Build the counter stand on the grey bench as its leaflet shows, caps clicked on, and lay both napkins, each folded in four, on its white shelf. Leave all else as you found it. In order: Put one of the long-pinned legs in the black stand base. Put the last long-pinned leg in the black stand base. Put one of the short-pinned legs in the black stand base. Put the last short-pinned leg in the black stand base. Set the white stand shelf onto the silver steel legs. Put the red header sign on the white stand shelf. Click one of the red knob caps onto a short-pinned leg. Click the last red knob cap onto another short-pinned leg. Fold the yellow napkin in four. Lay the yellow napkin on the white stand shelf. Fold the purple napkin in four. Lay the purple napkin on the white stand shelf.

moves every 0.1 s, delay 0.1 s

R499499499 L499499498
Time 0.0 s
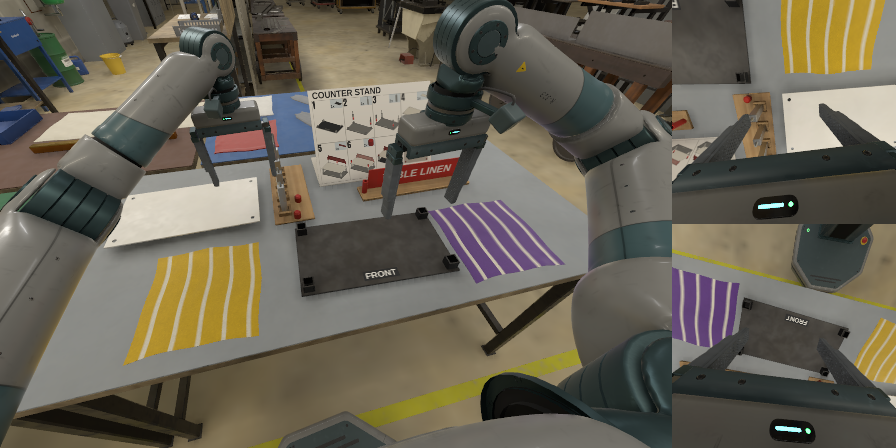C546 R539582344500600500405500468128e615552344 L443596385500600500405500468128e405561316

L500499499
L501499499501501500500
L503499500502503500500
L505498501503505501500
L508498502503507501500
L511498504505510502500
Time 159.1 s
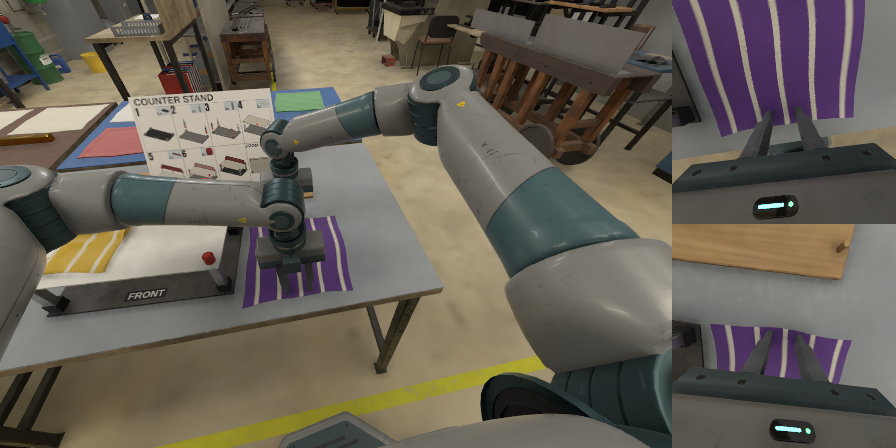C545 R468638387500600500599500517042e544542361 L478638332500600500599500517042e396557314

L500504499
R501503499500500500490 L500503499500500500490
R501504499 L500503499500500500490
R501504499500500500490 L500503499500500500490
R500504499499500499490 L500503499500500500490
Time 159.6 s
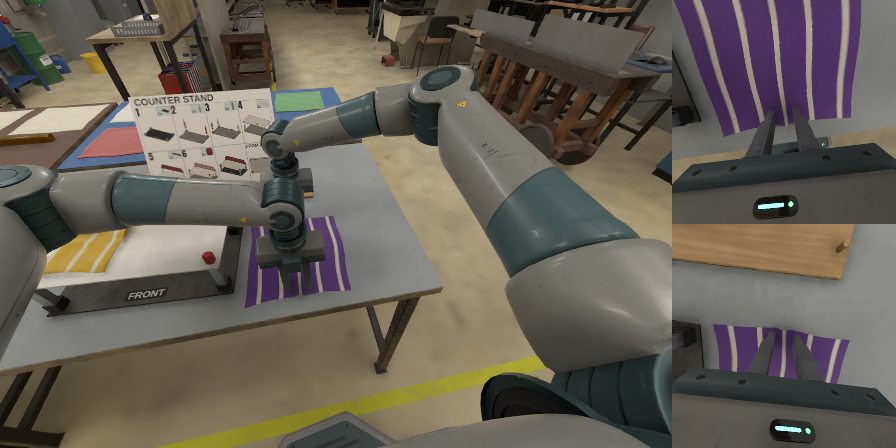C545 R468638387500600500599500517024e544541361 L478637332500600500599500517028e396557314

R500504499499500499490 L500503499500500500490
R500504499500500500490
R501504499500500500493 L499503499500500500491
hold
hold
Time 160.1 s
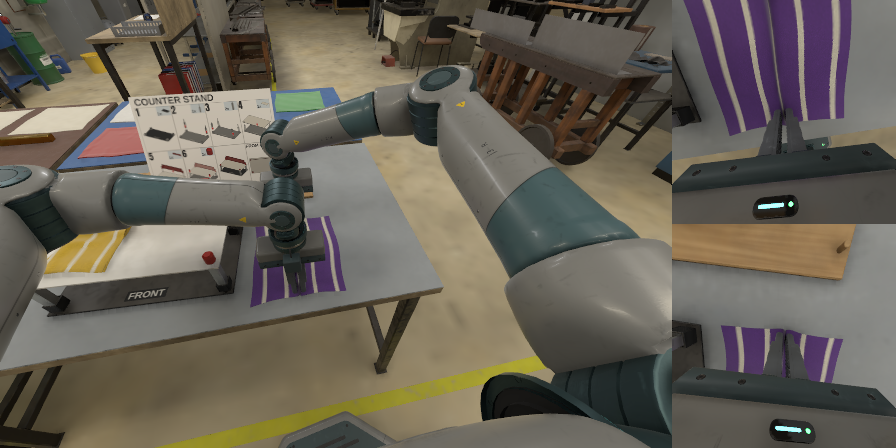C545 R468638387500600500599500517007e544541361 L478637332500600500599500517009e396557314

L500503499500500500495
hold
hold
R501503499 L500502499
R501502499 L500501499
R501501499 L500500499
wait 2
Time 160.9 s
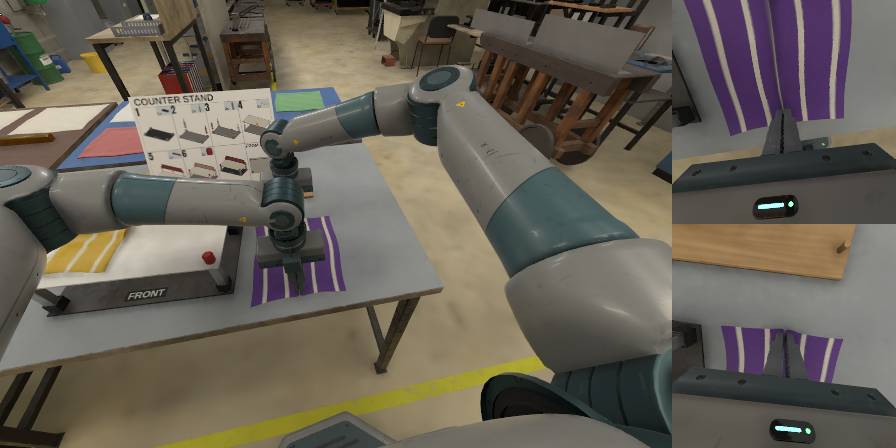C545 R468638387500600500599500517006e544541361 L478637332500600500599500517002e396557313

hold
R502500499
hold
R501499499500500500495
hold
hold
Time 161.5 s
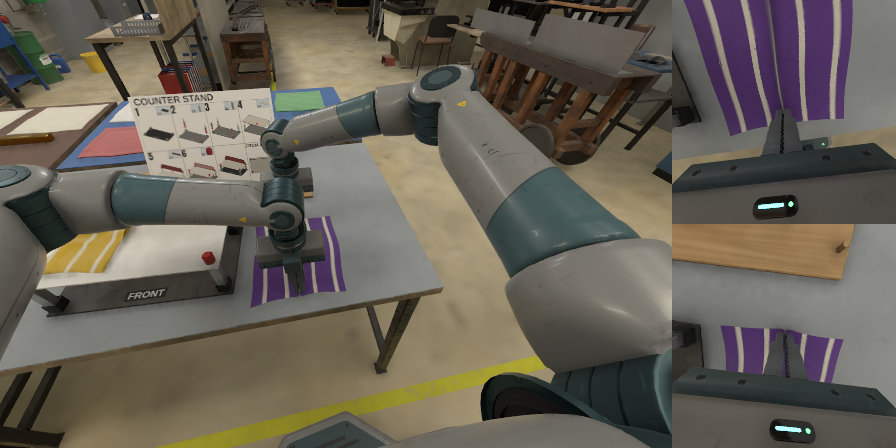C545 R468637387500600500599500517002e544541361 L478637332500600500599500517002e396556313

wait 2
R496489498 L495489498
R491477497 L490478497
R484462496e493493498 L484462496e484473492
R480452495e483479495 L480453495
R478447495e480471492 L479446495
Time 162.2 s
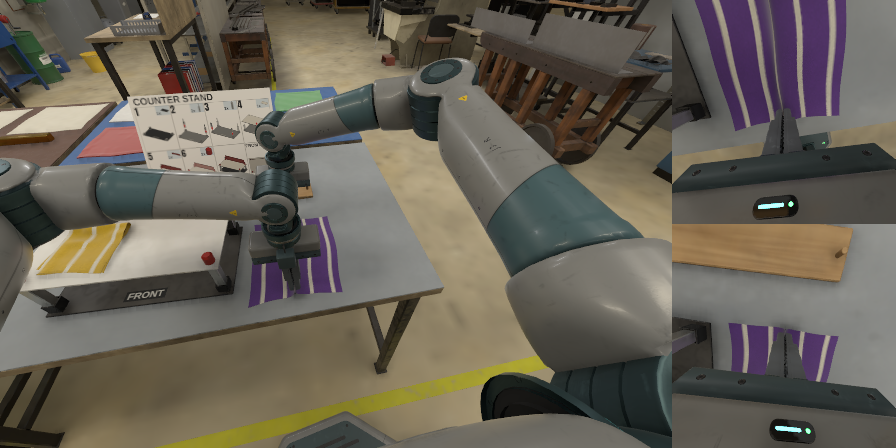C546 R465631386500600500599500517002e543538360 L475631331500600500599500517002e393552311

R478445495e477469491 L478446494
R478446495 L478446495
R482450496 L481450496
R497468498 L497468498
R514489501 L514490501
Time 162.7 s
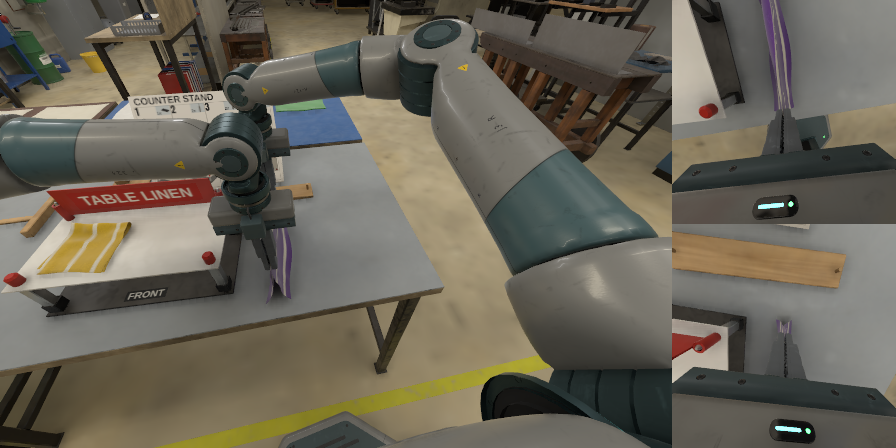C545 R456608385500600500599500517002e536526357 L466608330500600500599500517002e384537305

R527509504 L527510504
R532520505 L533521505
R533528505 L533528505
R532532504 L532532504
R531534504 L531534504
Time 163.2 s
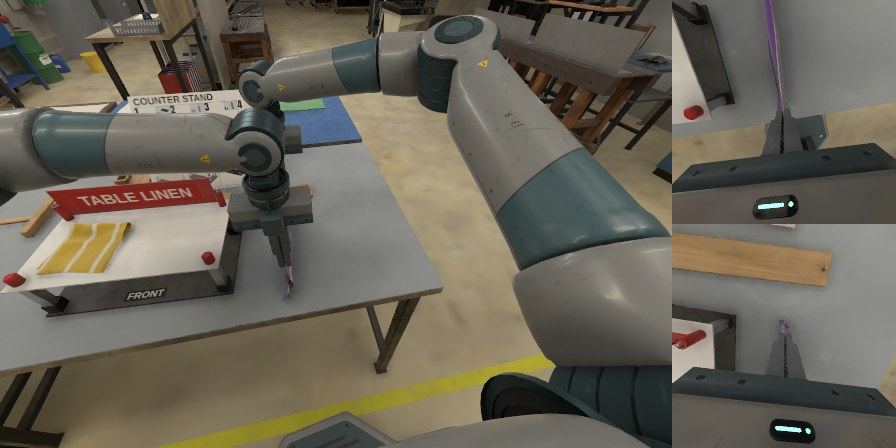C546 R465610386500600500599500517002e544526358 L475611331500600500599500517002e393538311

R531535504 L531535504
R532536504 L531535504
R532535504 L532535504
R533533504 L532533504
R533528504e523514501 L533529504e532519509
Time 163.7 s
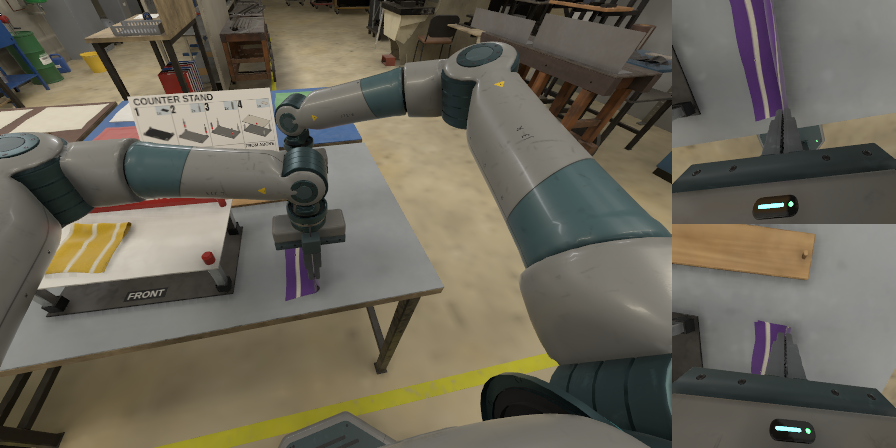C546 R479626389500600500599500517002e556534360 L489626334500600499599501517002e407549317

R532521504 L532521504
R528513504 L529514503
R519506502 L519506502
hold
R502500499500500499500
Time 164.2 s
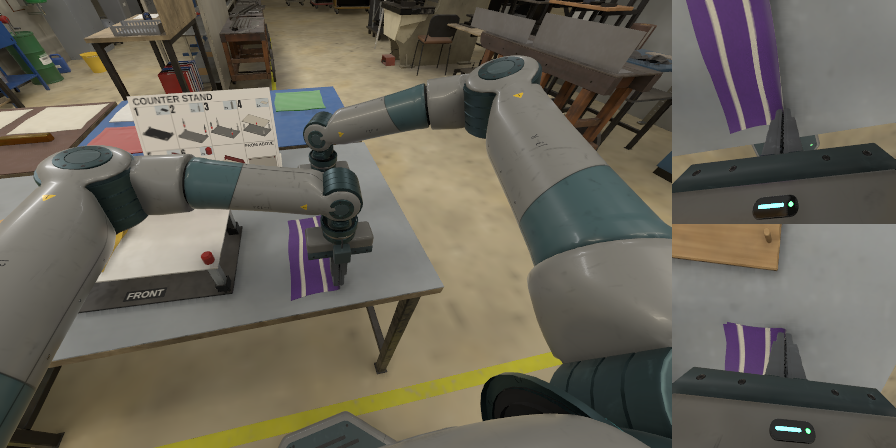C546 R492635391500600500599500517002e566538360 L502635336500600500599501517002e419554321

L499499499
R499499499
hold
R500499499500500500518 L500499499500500500518
hold
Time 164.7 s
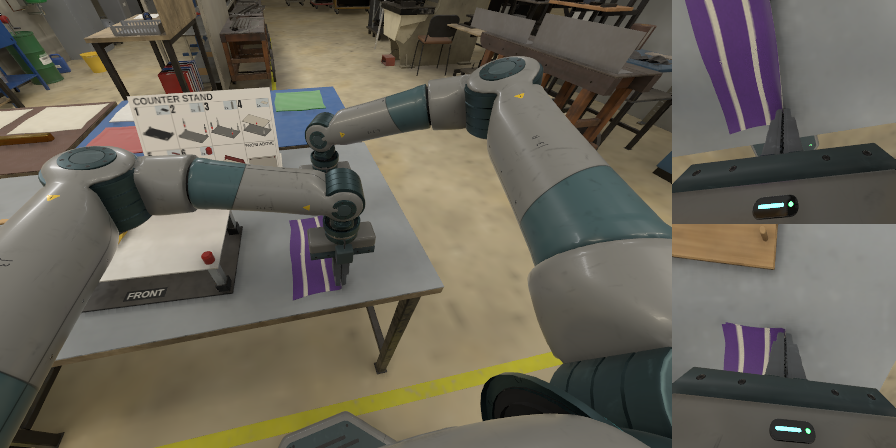C546 R493635391501600500599499517002e566538360 L502635336500600500599500517002e420554321

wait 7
L499499499
hold
hold
R509500500 L509501500
R519502502 L519503502
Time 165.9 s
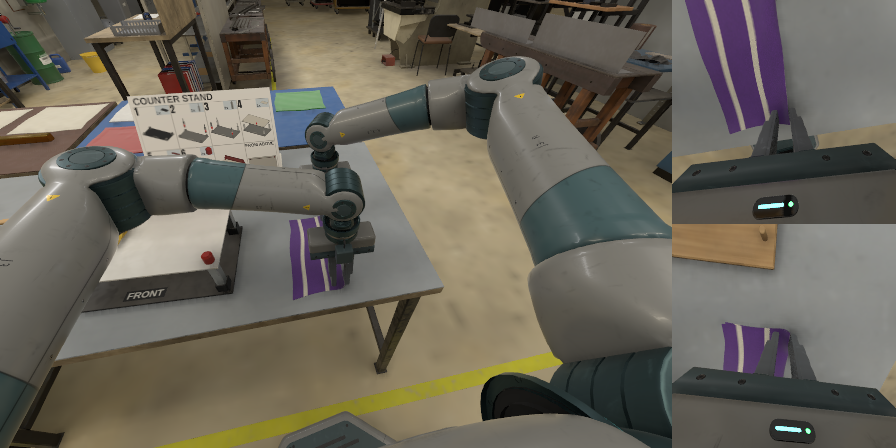C546 R493636391501600500599500517020e566538360 L502635336500600500599500517020e420554321

R529501504 L529502503
R532496504 L532496504501500500522
R527481503501498500500 L524480503501501500500
R518466500501496501522 L510465502501503499500
R509464497502490501500 L488464501503509499500
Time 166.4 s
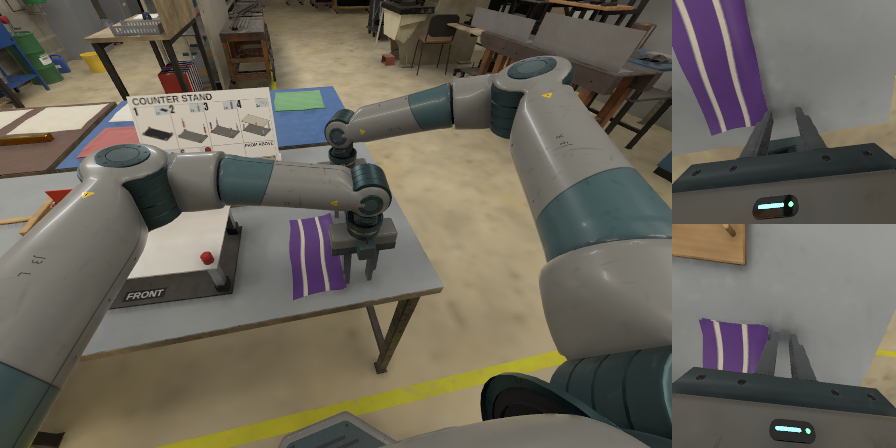C546 R504633393500600500598500518020e576538358 L513633338499600500599500516042e430554322

R505471494503484502500 L470473499504515499500
R503482493504480502500e514491495 L458483499505520499500
R502488493505479502500 L455488500505521499500
R502491492505479503500 L455490500505522499500
R501493490504479503500 L456491500505522499500
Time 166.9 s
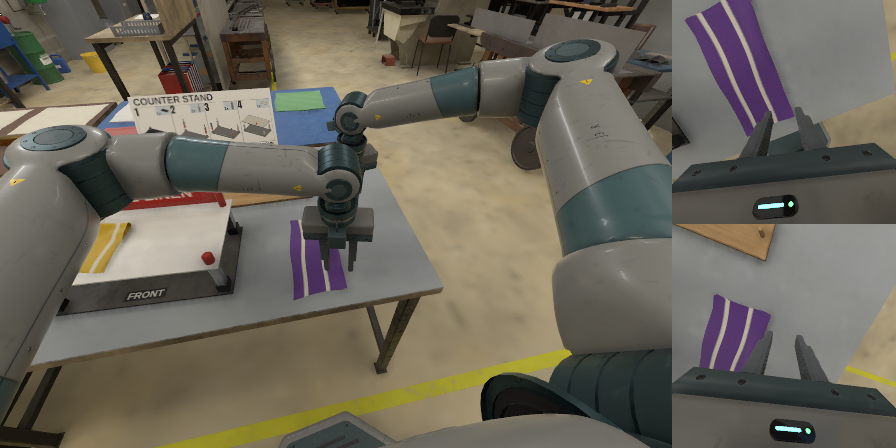C546 R507623391496600505590501543042e584532356 L499623338502600507600498491042e417547320

R500493489504478503500 L459492501505522499500
R498494488504478503500 L464494502505522498500
R497495487504478504500 L470496505505521498500
R497497486503479504500 L475497507504521498500
R496498485503479505500 L480498509504521497500
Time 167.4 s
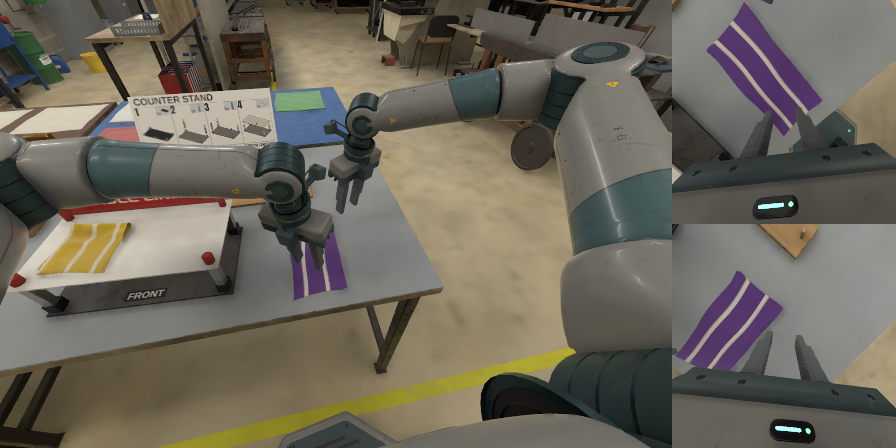C546 R507621387488599509571502570042e592532354 L483621340508599513591498459042e397546313

R496498484503479505500e511504496 L483499511504522497500
R494498483503478505500 L486500512504522496500
R493499483502478504500 L488500513504522496500
R493500482502478504500 L490501513504521496500
R493501481502479505500 L492502514504521496500
